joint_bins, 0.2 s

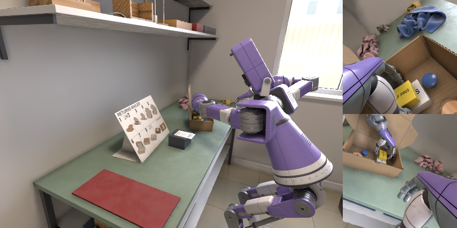R joints 87 124 -56 136 96 -42 16, 351 -390 950, 0 1 -100, 100 8 0, 59, tips 15 10 124, 21 84 125, 4 84 125, -12 84 122. L joints 115 -16 -85 36 83 -47 -7, 632 -225 843, 5 -3 -100, -55 83 -5, 48, tips 15 -15 125, 24 -78 125, 6 -78 125, -10 -40 62. Torso joints 326. Base. Camera -183 1052 1410, 61 -71 -34, -75 -66 2

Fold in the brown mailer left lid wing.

128 128 128 128 128 128 128 158 128 128 128 128 128 128 128 128 128 128 128 128 139 131 134 136 128 117 134 126 128 128 128 128 128 128 128 128 128 128 128 129 128 128 128 128
